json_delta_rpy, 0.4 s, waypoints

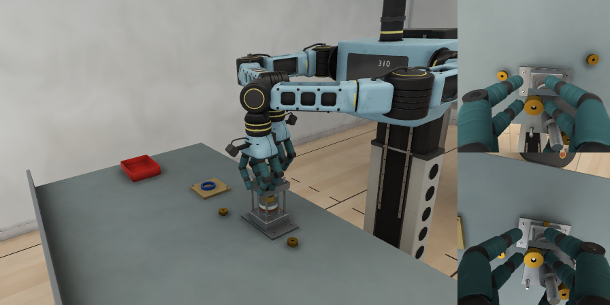R 474 -36 144, 0 0 -100, -17 99 0, 25, tips 19 -21 131, 19 20 131, -19 21 132, -19 -21 131. L 571 28 144, 0 1 -100, 5 -100 -1, 25, tips 19 21 131, 19 -21 131, -19 -21 131, -19 21 131. Base. Camera 1025 622 530, -49 -79 -37, -83 55 -6

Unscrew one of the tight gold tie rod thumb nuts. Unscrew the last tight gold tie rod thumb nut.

{"right": {"position": {"x": 2.2, "y": -6.8, "z": 0.7}, "rotation": {"roll": 0.0, "pitch": 0.1, "yaw": 20.8}, "grip": 0.15, "thumb": {"thumb_x": 0.0, "thumb_y": 5.1, "thumb_z": -0.5}, "index": {"index_x": 0.0, "index_y": -6.6, "index_z": -1.0}, "middle": {"middle_x": 0.0, "middle_y": -8.4, "middle_z": -2.2}, "ring": {"ring_x": 0.0, "ring_y": 7.8, "ring_z": -2.2}}, "left": {"position": {"x": -1.2, "y": 7.3, "z": 0.5}, "rotation": {"roll": -0.1, "pitch": -0.6, "yaw": 22.1}, "grip": 0.13, "thumb": {"thumb_x": 0.0, "thumb_y": -5.7, "thumb_z": -0.5}, "index": {"index_x": 0.0, "index_y": 5.7, "index_z": -0.4}, "middle": {"middle_x": 0.0, "middle_y": 5.2, "middle_z": -0.6}, "ring": {"ring_x": 0.0, "ring_y": -5.1, "ring_z": -0.1}}, "base": {"forward": -0.1, "left": -0.2, "turn_left": 0.0}}
